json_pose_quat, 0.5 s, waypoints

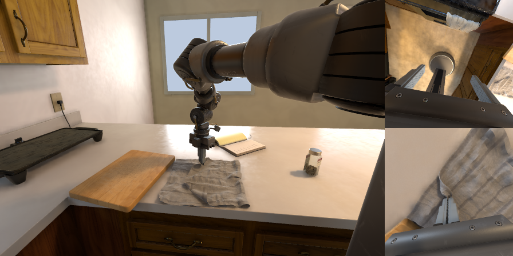R 276 -790 37, -1 0 -100, -77 64 0, 2. L 455 -46 405, 0 0 -100, 0 -100 0, 110. Camera 249 -50 432, 9 -95 -31, -100 -8 -2
{"right": {"position": [0.276, -0.790, 0.037], "rotation": [0.003, 0.422, -0.906, -0.001], "gripper": 0.002}, "left": {"position": [0.455, -0.046, 0.405], "rotation": [0.001, -1.000, 0.000, 0.000], "gripper": 0.110}}

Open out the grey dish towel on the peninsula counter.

{"right": {"position": [0.221, -0.801, 0.144], "rotation": [0.001, 0.521, -0.854, 0.004], "gripper": 0.000}, "left": {"position": [0.455, -0.045, 0.405], "rotation": [0.000, -1.000, 0.000, 0.000]}}
